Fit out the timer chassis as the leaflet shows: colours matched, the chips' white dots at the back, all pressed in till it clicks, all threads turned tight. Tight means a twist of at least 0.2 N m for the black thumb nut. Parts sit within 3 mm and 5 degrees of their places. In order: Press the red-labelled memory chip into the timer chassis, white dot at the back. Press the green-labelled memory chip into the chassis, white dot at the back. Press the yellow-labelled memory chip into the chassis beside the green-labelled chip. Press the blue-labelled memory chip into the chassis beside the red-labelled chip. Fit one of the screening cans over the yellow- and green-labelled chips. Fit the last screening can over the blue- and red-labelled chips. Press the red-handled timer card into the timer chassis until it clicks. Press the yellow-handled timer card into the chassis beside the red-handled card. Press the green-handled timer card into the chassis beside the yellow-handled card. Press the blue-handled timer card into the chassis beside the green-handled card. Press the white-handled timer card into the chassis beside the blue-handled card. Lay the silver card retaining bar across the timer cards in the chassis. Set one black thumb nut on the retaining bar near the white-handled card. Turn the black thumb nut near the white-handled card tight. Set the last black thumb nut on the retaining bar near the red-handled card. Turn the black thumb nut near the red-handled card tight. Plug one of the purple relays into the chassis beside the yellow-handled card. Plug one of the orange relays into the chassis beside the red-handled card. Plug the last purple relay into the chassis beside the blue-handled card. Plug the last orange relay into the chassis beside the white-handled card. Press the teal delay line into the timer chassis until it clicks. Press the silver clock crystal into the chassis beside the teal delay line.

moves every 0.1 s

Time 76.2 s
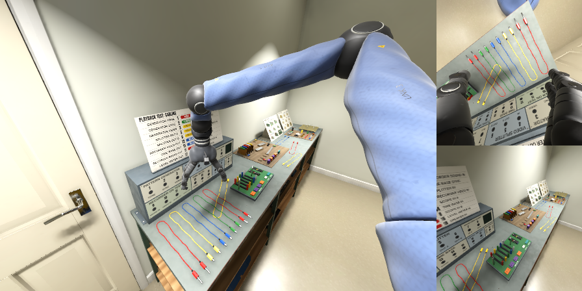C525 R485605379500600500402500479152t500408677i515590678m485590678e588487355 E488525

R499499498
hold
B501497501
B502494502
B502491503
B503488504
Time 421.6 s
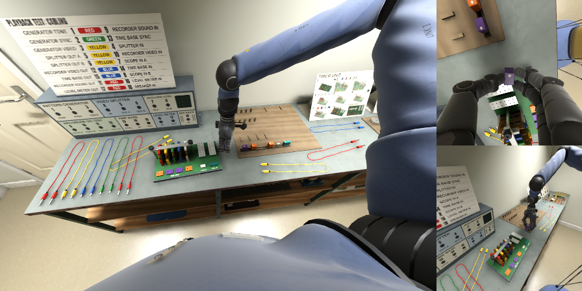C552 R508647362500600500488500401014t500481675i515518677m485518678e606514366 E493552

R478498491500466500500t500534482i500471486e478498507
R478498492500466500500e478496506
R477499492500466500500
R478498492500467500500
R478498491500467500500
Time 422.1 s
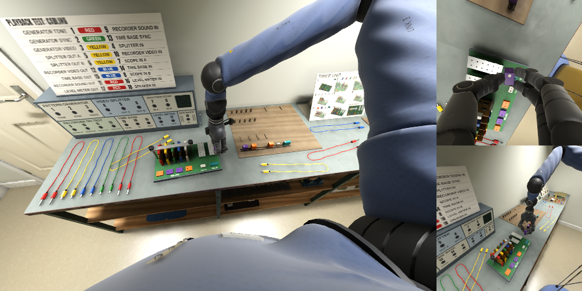C552 R497647358500600500547500412014t500481675i515518677m485518678e593511369 E493552

R478498492500467501500
R478499492500467501500e478495503
R478499492500466500500
R478498492500466500500
R477498492500467500500
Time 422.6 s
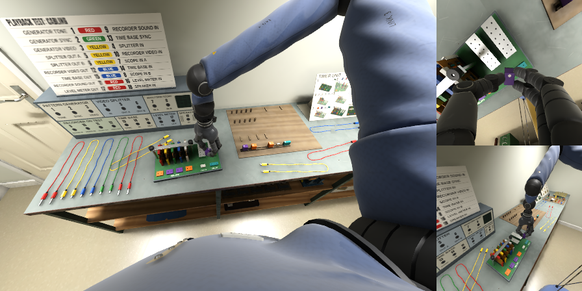C552 R486647355500600500589500455014t500481675i515518677m485518678e581508372 E493552

R478498492500467500500
R478498492500467500500e476494501
R478498492500466500500e476493500
R478498492500467500500e476494500
R478499491500466501500e476496499
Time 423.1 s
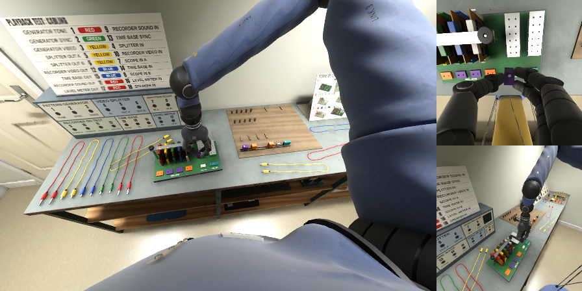C552 R475646351500600500599500514014t500481675i515518677m485518678e567505372 E493552

R478498492500466501500e478496499
R478498492500467500500
R478498492500467500500
R478499492500467500500
R478498492500467500500e476494497
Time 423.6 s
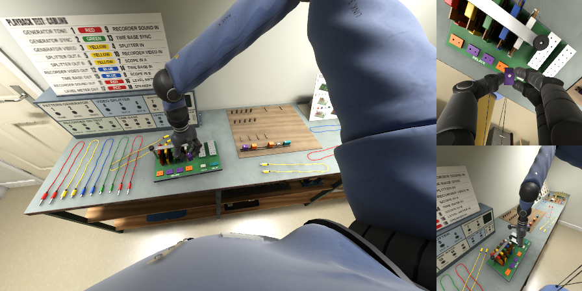C552 R464646347500600500573500568014t500481675i515518677m485518678e554502371 E493552

R478498492500467500500e475493496
R478498492500466500500e475494495
R477499491500466501500e477495495
R477499491500467501500
R476498491500468500500
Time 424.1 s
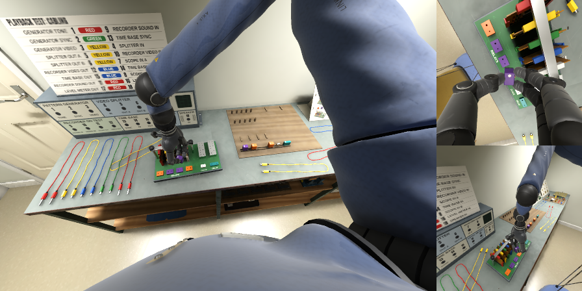C552 R454646344500600500527500596014t500481675i515518677m485518678e540498368 E493552

R474499491500471500500
R471501490500474500500
R471506489500479500500t500533483m500470485
R472511490500484500500
R480516492500491500500
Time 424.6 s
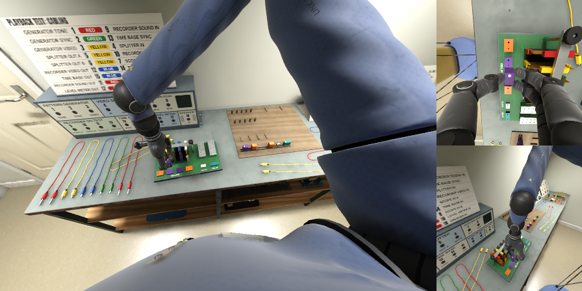C552 R439650339500600500482500598014t500481675i515518677m485518678e524498366 E493552

R488518496500496501500
R496515498
R499511499
R500506499
R500503499
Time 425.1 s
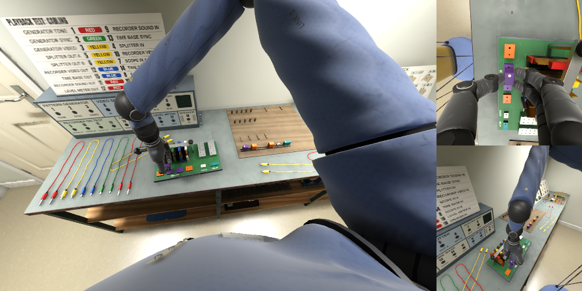C552 R437656338499600500480500598014t500481675i515518677m485518678e520504366 E493552

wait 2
R499499499
hold
R499499499500500499500
Re497498498
hold
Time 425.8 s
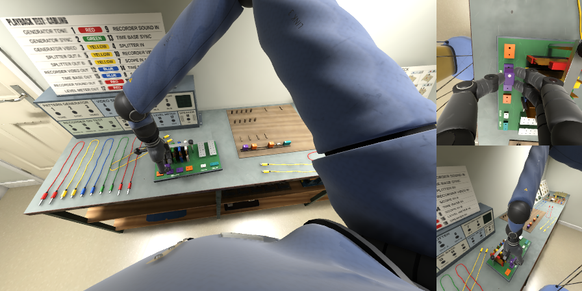C552 R437656338500600500481500598014t500481675i515518677m485518678e519503366 E493552

hold
hold
hold
R500501498502499501500
R500504497504499501500
R500505497504499501500
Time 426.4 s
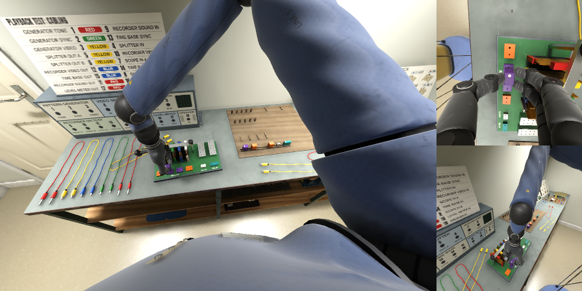C552 R437657338499600503480497598014t500481675i515518677m485518678e518503366 E493552

R499505497503499500500
R499506498
R500506498
R500504499
R500502499
